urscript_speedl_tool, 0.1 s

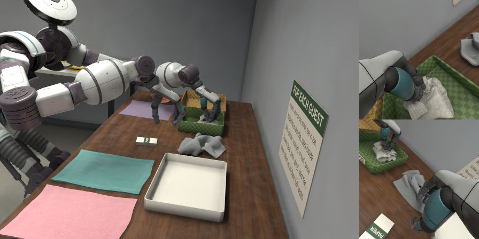R -13 471 1318, 0 100 -1, 98 0 18, 49, tips 21 23 153, 30 93 154, 6 93 154. L 205 547 1609, 11 99 -4, -95 12 30, 0, tips 18 -51 153, 32 -61 154, 5 -63 155. Base. Camera 1402, 3 33 94, 100 -9 0

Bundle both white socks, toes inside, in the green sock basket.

speedl(in_tool([0.000, 0.000, 0.000, 0.00, 0.00, 0.00]), a=5) # right
rq_move(149) # right
set_thumb([0.000, 0.000, 0.000]) # right
set_index([0.000, 0.000, 0.000]) # right
set_middle([0.000, 0.000, 0.000]) # right
speedl(in_tool([0.003, 0.003, -0.026, 0.00, 0.00, 0.00]), a=5) # left
rq_move(255) # left
set_thumb([0.000, 0.000, 0.000]) # left
set_index([0.000, 0.000, 0.000]) # left
set_middle([0.000, 0.000, 0.000]) # left
set_base([0.000, 0.000, 0.00])
